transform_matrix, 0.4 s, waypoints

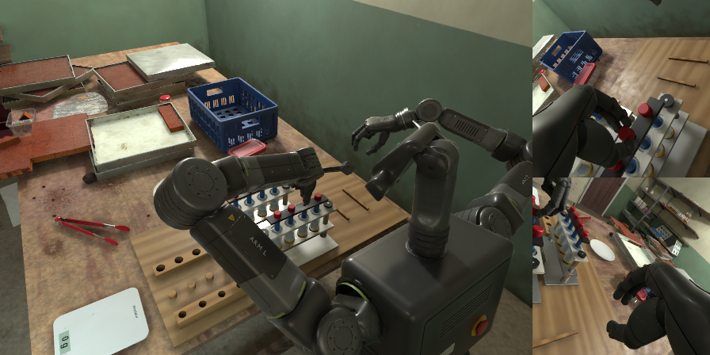R 496 -294 271, 23 25 -94, 63 70 34, 30, tips 15 24 124, 23 69 125, 7 69 125, -10 40 66, -21 39 60. L 434 -19 240, 0 -8 -100, -85 53 -4, 15, tips 15 -30 124, 24 -60 125, 6 -60 125, -10 -41 60, -21 -40 54. Base. Camera -122 467 886, 66 -42 -62, -53 -85 1
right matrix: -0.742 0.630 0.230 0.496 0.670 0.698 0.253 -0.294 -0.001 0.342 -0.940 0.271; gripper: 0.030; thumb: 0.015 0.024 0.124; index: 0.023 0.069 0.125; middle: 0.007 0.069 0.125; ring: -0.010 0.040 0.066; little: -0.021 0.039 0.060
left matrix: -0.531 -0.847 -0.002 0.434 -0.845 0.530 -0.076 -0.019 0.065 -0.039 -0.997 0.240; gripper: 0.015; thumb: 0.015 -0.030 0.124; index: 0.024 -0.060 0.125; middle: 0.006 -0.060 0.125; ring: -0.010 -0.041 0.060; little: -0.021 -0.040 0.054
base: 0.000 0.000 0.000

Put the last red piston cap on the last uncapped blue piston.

right matrix: -0.742 0.630 0.229 0.496 0.670 0.698 0.253 -0.294 -0.001 0.341 -0.940 0.271; little: -0.022 0.039 0.059
left matrix: -0.532 -0.847 0.002 0.437 -0.844 0.530 -0.082 -0.020 0.069 -0.045 -0.997 0.230; gripper: 0.000; thumb: 0.015 -0.040 0.122; index: 0.023 -0.054 0.124; middle: 0.006 -0.057 0.124; ring: -0.010 -0.041 0.059
